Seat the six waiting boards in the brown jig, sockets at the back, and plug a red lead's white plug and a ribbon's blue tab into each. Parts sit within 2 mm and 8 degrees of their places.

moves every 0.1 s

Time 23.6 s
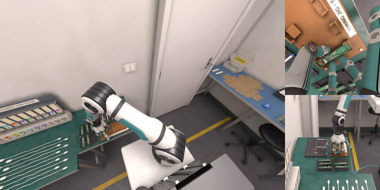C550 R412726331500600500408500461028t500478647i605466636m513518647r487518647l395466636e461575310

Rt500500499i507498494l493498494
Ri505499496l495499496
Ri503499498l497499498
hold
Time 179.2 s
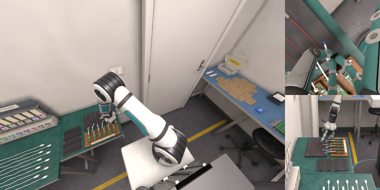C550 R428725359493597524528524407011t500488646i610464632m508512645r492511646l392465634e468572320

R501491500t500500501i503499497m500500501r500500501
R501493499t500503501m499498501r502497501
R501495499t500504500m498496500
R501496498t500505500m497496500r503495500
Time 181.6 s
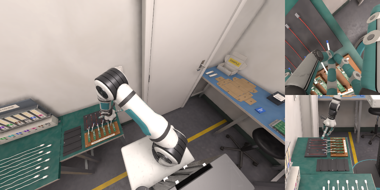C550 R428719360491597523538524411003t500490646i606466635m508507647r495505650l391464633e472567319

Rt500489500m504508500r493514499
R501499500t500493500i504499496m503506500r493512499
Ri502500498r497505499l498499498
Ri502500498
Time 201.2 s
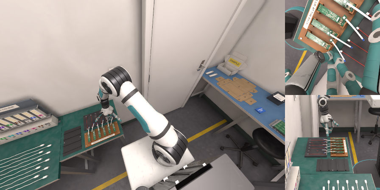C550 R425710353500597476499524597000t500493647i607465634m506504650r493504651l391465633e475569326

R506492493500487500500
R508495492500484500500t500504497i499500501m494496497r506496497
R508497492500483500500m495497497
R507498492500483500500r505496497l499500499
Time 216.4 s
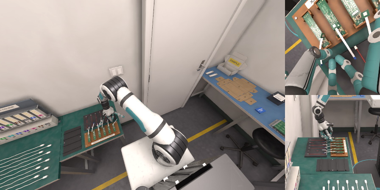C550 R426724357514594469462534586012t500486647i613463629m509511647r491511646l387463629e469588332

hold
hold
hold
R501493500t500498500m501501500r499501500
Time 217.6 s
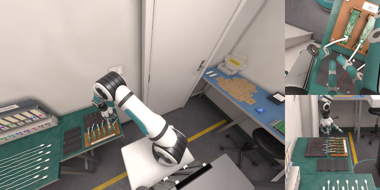C550 R431714358521598498403521511019t500482647i613463629m511514647r489514646l387463629e469573323

R508499499500454499500
R509500499500454499500
R509500499501454499500
R509499499501454499500
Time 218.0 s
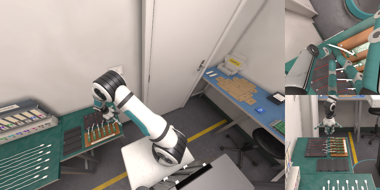C550 R433714358520597511415523452019t500482647i613463629m511514647r489514646l387463629e470569319

R509499499501455499500
R509500499501455500500
R509500499501458500500
R506499500501474500500
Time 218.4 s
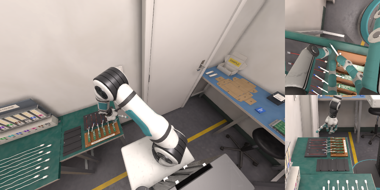C550 R437715358507597523470524408019t500482647i613463629m511514647r489514646l387463629e472564317

R502499500
R501499500500499500500
R501499499
hold
Rt500499500m500501500r500501500
Rt500489504m506509504r494509504
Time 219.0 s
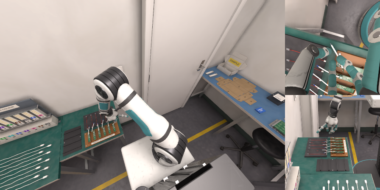C550 R437715358507597523473524407020t500482647i613463629m511514647r489514646l387463629e473564317

Rt500466507m520527507r480528507
Rt500447503m533545503r467546503
Rt500442496m535548496r465548496
Rt500461493m525534493r475534493
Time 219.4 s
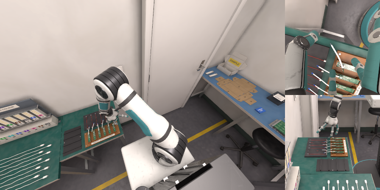C550 R437715358507597523473524407123t500429652i613463629m540555653r460556652l387463629e473564317

hold
Rt500494498
hold
hold
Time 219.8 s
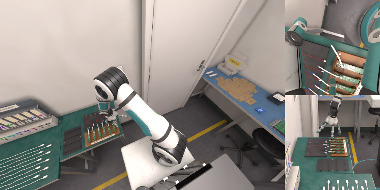C550 R437715358507597523473524407158t500410647i613463629m553572647r447573647l387463629e473564317

R500499497499509500500t500506500m499499500r501499500
R499499495498518501500t500510500m497496500r503496500
R498499494497520502500t500511500m495493500r505493500
R498499494497520502500t500509499m494492499r506492499
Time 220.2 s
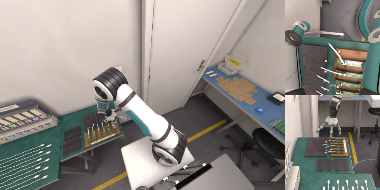C550 R436715357509598520457522413154t500418647i613463629m551569647r449570647l387463629e472565317

R499499495498521501500t500507499m494492499r506492499
R499499495498521501500t500505500m494492500r506492500
R498499494497520502500t500505500m494492500r506492500
R499499494498520503500t500505500m494491500r506491500
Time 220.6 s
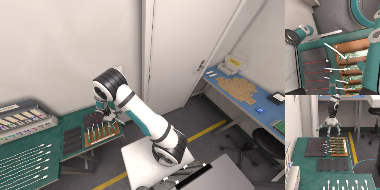C550 R435715354513599512428517433128t500427647i613463629m542558647r458558647l387463629e472566317

R499499494498520503500t500506500m493491500r507491500
R499499494498520503500t500507500m493491500r507491500
R499499494498520502500t500507500m493491500r507491500
R498499494499520502500t500508500m493491500r507490500
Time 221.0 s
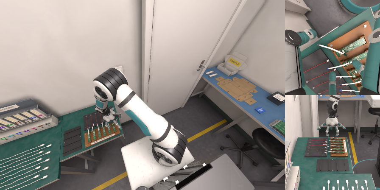C550 R434715351512599505410513459104t500436647i613463629m534547647r466547647l387463629e472566318

R498499495499520503500t500508500m493491500r507490500
R499499494499520503500t500508500m493491498r507490498
R499499494499520503500t500508500m493490494r507491494
R499499494500520503500t500509500m494490491r506491491
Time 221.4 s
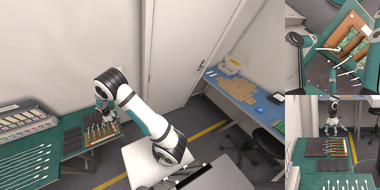C550 R432715349508600501401508489078t500446647i613463629m525535644r475535644l387463629e472566318

R499499494500520503500t500510500m494491489r506492489
R499499494500520504500t500511496m494492492r506492492
R499499494500520503500t500511492m494492495r506492495
R498498494501520503500t500511489m494492498r506491498
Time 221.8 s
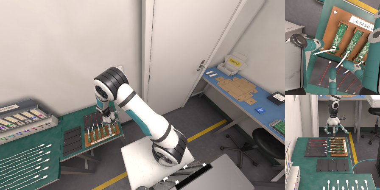C550 R432715346504600499401504516054t500458644i613463629m518525634r482526634l387463629e473565317

R498498494501520503500t500510490m494492499r506492499
R499499494501519503500t500510494m497495500r503496500
R500499496500511502500t500508497m497496500r503496500
Rt500507499m497496500r503496500
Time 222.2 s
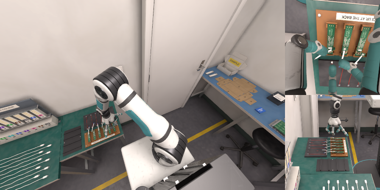C550 R430715344500600500410500544032t500471633i613463629m513517633r487518633l387463629e473563316

R502499500500500500500t500505500
Rt500505500
Rt500505500
Rt500505500
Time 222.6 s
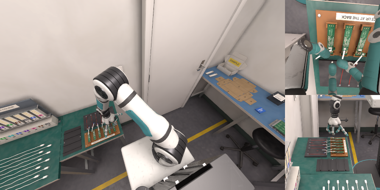C550 R430715344500600500410500545021t500479633i613463629m510514633r490514633l387463629e473563316

Rt500501499i499500501m499499499r501498499l501500501
Rt500502498i496501503m498497498r502497498l504501504
Rt500501500i500501500m500501500r499500500l500501500
Ri501500499m501501501r499501501l499500499
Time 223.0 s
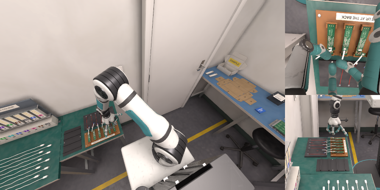C550 R430715344500600500410500544016t500482631i610464631m509512632r491512632l389464631e473563316

hold
hold
R501505499
R501510498
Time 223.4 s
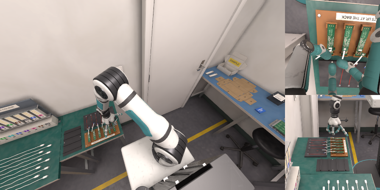C550 R430716344500600500410500544018t500483632i613464629m510514633r490513633l387464629e472564316

R500511498
R500510498
R501506498
hold
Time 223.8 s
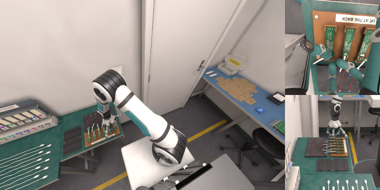C550 R430720343500600500410500544018t500483632i613464629m510514633r490513633l387464629e470567317

R501499500
hold
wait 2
R501503500500501500500t500503500m498498500r502498500
R500506500t500502499i499500501m499498499r501499499l501500501
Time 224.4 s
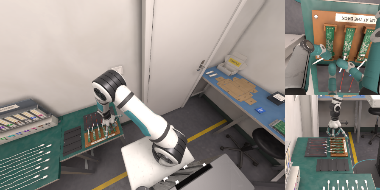C550 R430721343500600500411500545017t500483632i613464629m510513633r490513633l387464629e470568318

R499507501500501500500t500501500i500500499r501499500l500500499
R499507501i500500499m499499499l500500499
R500506500500501501500t500502499i498501502m498498499r502498499l502501502
R501504499t500501500i501500500m499499500r501499500l499500499
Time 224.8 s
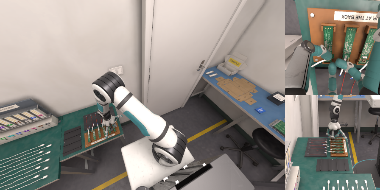C550 R429725344500600500411500546013t500485632i612464629m508511632r491512632l388464629e468571319

R502503499r501499499l500500501
R501502500t500502499i496501504m499499499r501498499l504501503
R501502500t500501501i500499500m500500501r500500501l499500500
R501503500t500500501i501500499l499499499
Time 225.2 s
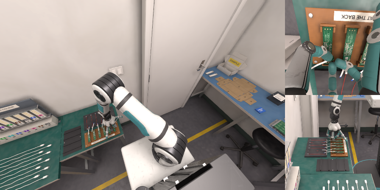C550 R429726344500600500411500546010t500486631i611464631m508511632r492510632l390464631e468572319

hold
Ri502500498
Rt500502500m499498500r501499500
Rt500505500m497496500r503496500
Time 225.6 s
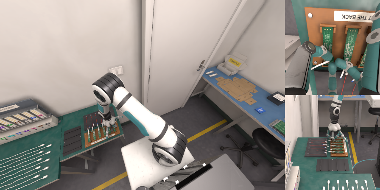C550 R429727344500600500411500546011t500486633i611464631m508511633r492511633l387463629e468573319

Rt500505500i502499498m497496500
Rt500500499m496496500r503496500
Rt500499499m495495501r504495501
Rm495494500r505494501
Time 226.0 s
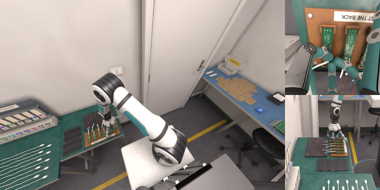C550 R429727344500600500411500546004t500488633i611464631m506506635r494507634l387463629e468573319

Rm494494499r506494500
R502500499t500502499m496498497r503498497
Rt500505497i499500501m494498495r504498496l504502504
Ri496501503l506502505
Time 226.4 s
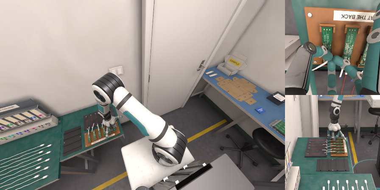C550 R429727344500600500411500546002t500487633i611464631m506503636r495504635l388463630e468572319

Ri495502504l506502505
Ri495502504l506502505
Ri494502505l506502505
Ri494502505l506502504
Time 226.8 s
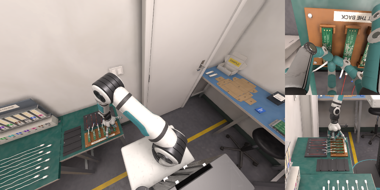C550 R429727344500600500411500546001t500488633i606466635m506503635r495504635l395466636e468572319

Rl503501502
Ri498500501l502501501
R502497500i501500499l503501502
R502495500i501500499
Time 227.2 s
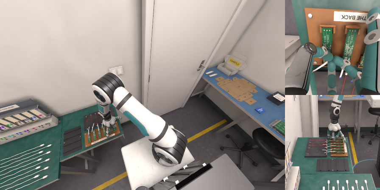C550 R429726344500600500411500546001t500488633i601467639m506503635r495504635l400467639e468572319

R501493500i498501501m494498497
R501492500
R501489501t500502499l499500499
R501486503i501500500m495498497l498499498
